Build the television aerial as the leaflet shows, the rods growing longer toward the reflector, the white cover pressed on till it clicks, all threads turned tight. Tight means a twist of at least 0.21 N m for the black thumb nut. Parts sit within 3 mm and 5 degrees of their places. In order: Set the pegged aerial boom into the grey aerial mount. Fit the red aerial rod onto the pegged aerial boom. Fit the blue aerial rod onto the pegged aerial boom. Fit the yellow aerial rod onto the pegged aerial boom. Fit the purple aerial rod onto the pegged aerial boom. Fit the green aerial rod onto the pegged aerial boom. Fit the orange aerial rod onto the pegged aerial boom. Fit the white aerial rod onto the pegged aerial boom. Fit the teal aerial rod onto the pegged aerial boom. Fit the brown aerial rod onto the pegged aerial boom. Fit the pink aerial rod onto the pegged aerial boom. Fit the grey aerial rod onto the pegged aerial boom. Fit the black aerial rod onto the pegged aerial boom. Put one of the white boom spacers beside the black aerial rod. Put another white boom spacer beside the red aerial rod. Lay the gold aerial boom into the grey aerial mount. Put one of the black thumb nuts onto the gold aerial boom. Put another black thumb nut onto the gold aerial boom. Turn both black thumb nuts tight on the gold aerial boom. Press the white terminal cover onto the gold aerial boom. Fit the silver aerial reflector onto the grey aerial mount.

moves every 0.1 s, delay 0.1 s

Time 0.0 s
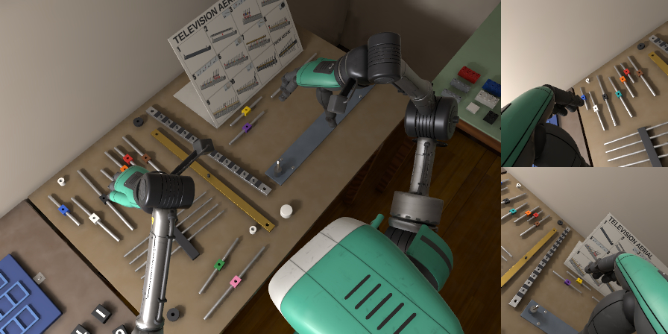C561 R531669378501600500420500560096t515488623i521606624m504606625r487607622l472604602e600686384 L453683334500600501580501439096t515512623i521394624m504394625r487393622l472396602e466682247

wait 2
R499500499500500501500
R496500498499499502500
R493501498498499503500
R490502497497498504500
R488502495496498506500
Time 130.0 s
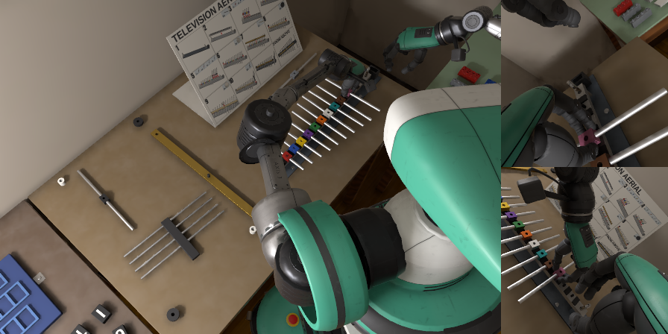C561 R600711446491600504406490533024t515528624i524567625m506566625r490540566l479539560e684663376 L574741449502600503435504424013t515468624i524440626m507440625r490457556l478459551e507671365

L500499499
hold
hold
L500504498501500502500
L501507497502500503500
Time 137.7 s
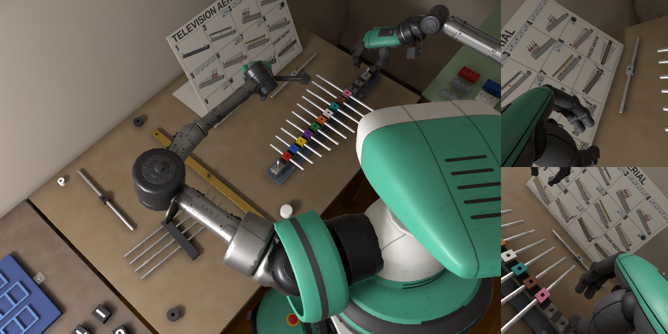C561 R582720455493600503408492539027t515526624i524568625m506568625r490540566l479539560e670681394 L510724435500600508503508400024t515472624i524434626m507433626r490460566l479461559e459672338

R447525528501513499500
R447525528501512499500
R447526528500512499500
R449527527500511499500
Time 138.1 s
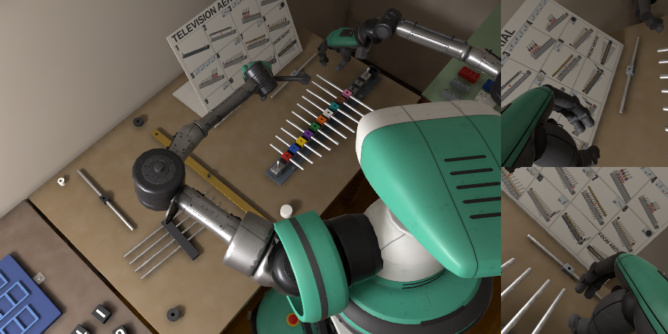C561 R558731468495600503416495555027t515526624i524568625m506568625r490540566l479539560e650682405 L510724435500600508503508400024t515472624i524434626m507433626r490460566l479461559e459672338

R456530523501508499500
R464530519501505500500
R476526513
R485519508
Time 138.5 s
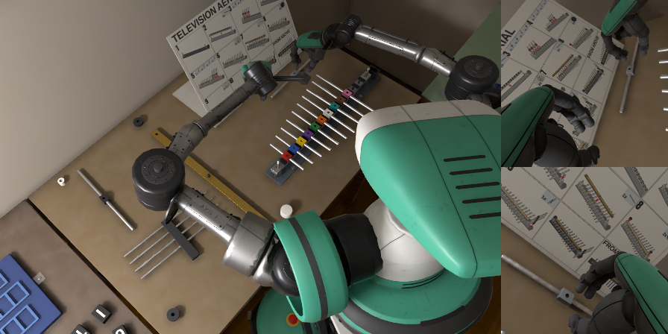C561 R540743477497600502423496564027t515526624i524568625m506568625r490540566l479539560e627688409 L510724435500600508503508400024t515472624i524434626m507433626r490460566l479461559e459672338

R494510504
R498504501
hold
hold
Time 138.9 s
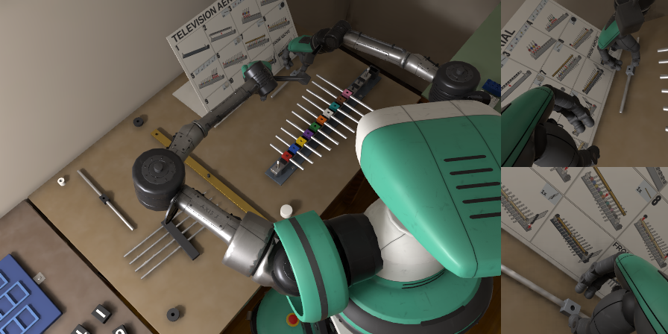C561 R536748479497600503424496564027t515526624i524568625m506568625r490540566l479539560e620691409 L510724435500600508502508400024t515472624i524434626m507433626r490460566l479461559e459672338

R500505500501500500500e499499500
R500511500e499501499
R500513500
R500512500
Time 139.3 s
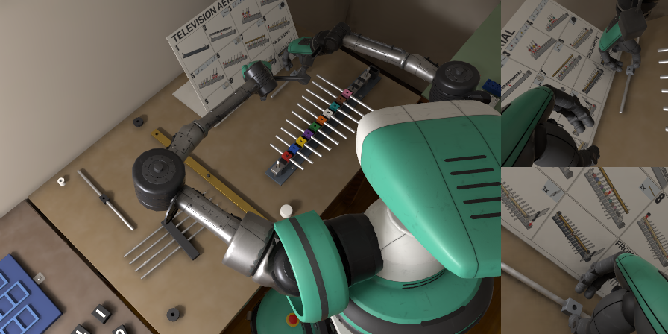C561 R536750479497600504424495564027t515526624i524568625m506568625r490540566l479539560e620691408 L510724435500600508503508400024t515472624i524434626m507433626r490460566l479461559e459672338

R500507500
hold
hold
hold
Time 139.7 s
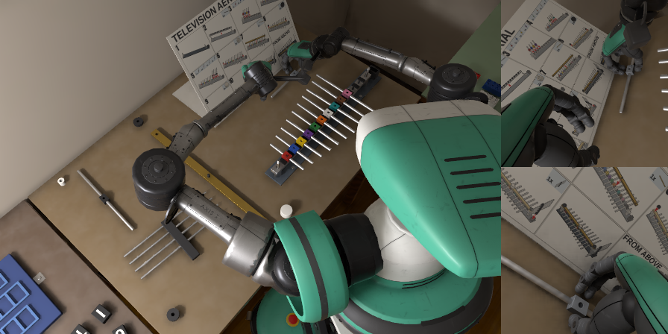C561 R536753479497600504424495564027t515526624i524568625m506568625r490540566l479539560e620692408 L510724435500600508502508400024t515472624i524434626m507433626r490460566l479461559e459672338

hold
Rt500506500i500495500m500495500 L490501496t500502500i500498500m500499500
Rt500511500m500489500 L478503492
Rt500505500i500494500 L463506488500499500500
Rt500505500i500494500m500495500 L453508484500496500500
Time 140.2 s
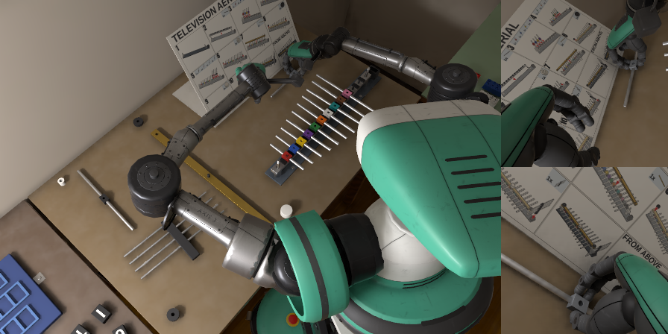C561 R536753480496600504424495564018t515530625i524564626m507564625r490540566l479539560e620692408 L506725433500600508503508400026t515474624i524433626m507432626r490460566l479461559e457673335

Rt500502499i500496499m500499499 L444509481500486500500e485507467
R501499499t500509497m500497498l500500499 L441510480500475500500e488503469
R503490498t501516495i499496498m499494497r500500497l500500497 L442509481500467500500
R506477497t502520493i499493497m499491496l501500497 L445508482500463500500
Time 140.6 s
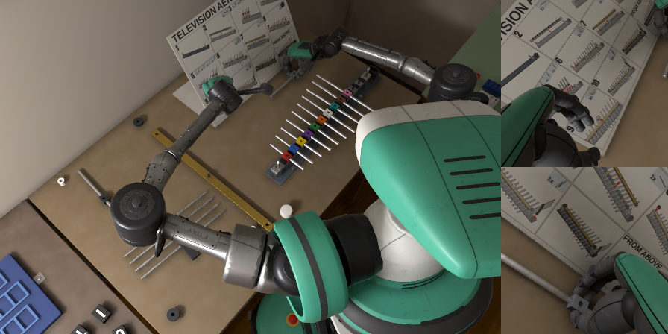C561 R536753479497600504424495564015t515531625i524561625m507561625r490540566l479539560e620692408 L485728426498600509521509403027t515474624i524432626m507432626r490460566l479461559e451676322

R512462493t502518494r500500497 L449508482500462501500
R518454490500498500500r500500497l501501497 L451508483500462501500
R526459486500486500500 L454507483500462501500e500501501
R530472483499473500500i498492498r500500497l500500498 L456507482500462501500e501499504
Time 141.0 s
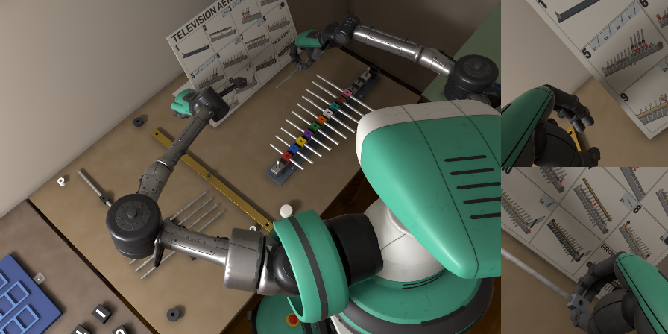C561 R540740477497600504423495564013t515533624i524561625m506561625r490540562l479539556e628686409 L463732419495600507566509425027t515474624i524432626m507432626r490460566l479461559e449678317

R530485483499464500500r500500497l500500498 L459507479499463502500e502500507
R527492484499461500500 L461507476499463502500e501501504
R525497484499460500500 L463508472500462501500e501502504
R525499485499461500500r500501498l500501498 L464508469500462501500
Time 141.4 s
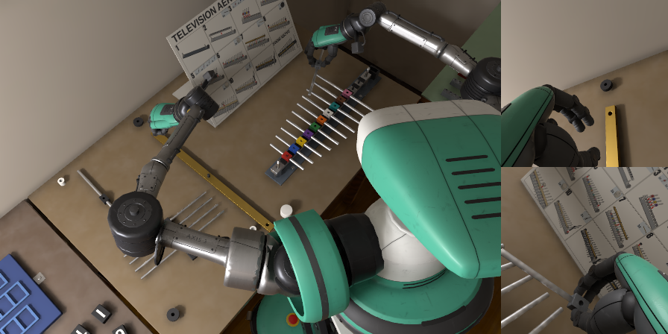C561 R553733470496600503402496519013t515533624i523561625m506561625r490540559l479540553e639687408 L444735409491600503596509474027t515474624i524432626m507432626r490460566l479461559e450678318

R525500486499461500500 L465508467499462501500
R525501486499461500500 L465508465499462501500
R526502485499460500500r499501499l500501499 L464509463499462501500
R526502484500461500500e486497503 L461509461499463501500
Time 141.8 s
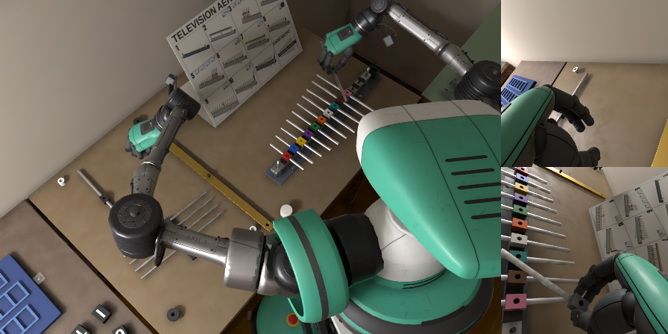C561 R563733464496600501406496466013t515533624i523561625m506561625r490541557l479541551e636690408 L430739395491600499596509526027t515474624i524432626m507432626r490460566l479461559e449680318

R527505483500464500500e491497502 L458510457499464501500e499503495
R527508484500469500500r500502499 L456511456500467501500
R524512485499481500500 L459512459500478501500
R519513488499492499500 L463514465499489500500
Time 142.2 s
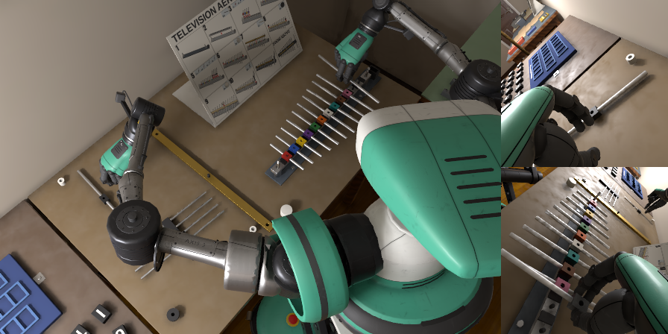C561 R574735458496600501431498428013t515533624i523561625m506561625r490542556l478542551e634689408 L413744378492600494573510567027t515474624i524432626m507432626r490460566l479461559e449681316

R511509493 L472513475
L481511485
L491507493
L497503498
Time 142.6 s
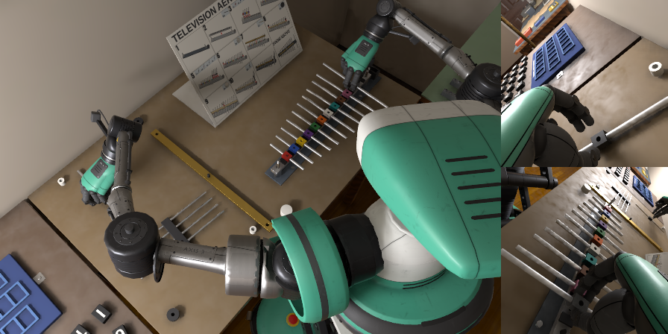C561 R578739455497600500433498426013t515533624i523561625m506561625r490543556l478542551e638691407 L402749368493599493570510571027t515474624i524432626m507432626r490460566l479461559e448684311

L500500500
hold
hold
R500503501499497500500 L500505500501500501500
R500506501499495500500t501517494 L499511501501501501500
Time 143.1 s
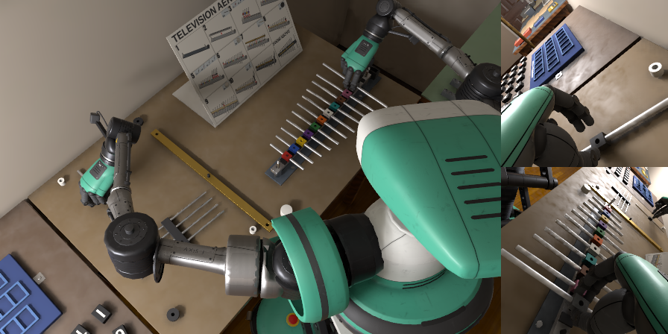C561 R578739455497600500433498426013t515533624i523561625m506561625r490543556l478542551e638691407 L402749368493599493570510571027t515474624i524432626m507432626r490460566l479461559e448684311

R500508501499495499500 L499514501
R500507500 L499511501
R500504500 L500506499
hold
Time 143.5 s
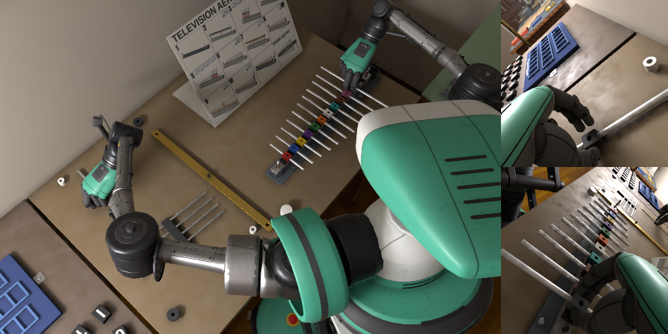C561 R578741456497600498438497422013t515533624i523561625m506560625r490543556l478542551e634692408 L401754369492599494570510570027t515474624i524432626m507432626r490460566l479461559e448685311

hold
L500500501
hold
Rt500509498i500496499m500496499 Lt500494500i500506500m500506500
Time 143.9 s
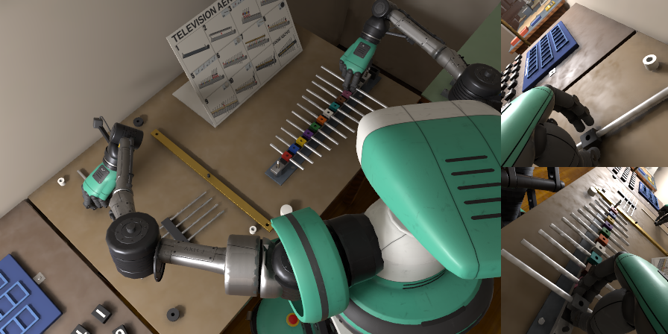C561 R578741456497600498438497422013t515533624i523561625m506560625r490543556l478542551e634692408 L402754369492599494570510570027t515474624i524432626m507432626r490460566l479461559e448686311

R500503500t500501500i500500501m500499500 Lt500490500
Rt500499500i500501500m500501500 L500500500t500495500i500506500m500506500
Rt500499500i500502500m500502500 Lt500496500i500507500m500506500
R501502500t499499499i500502499m500504500 Lt501497499i499503499m499503499
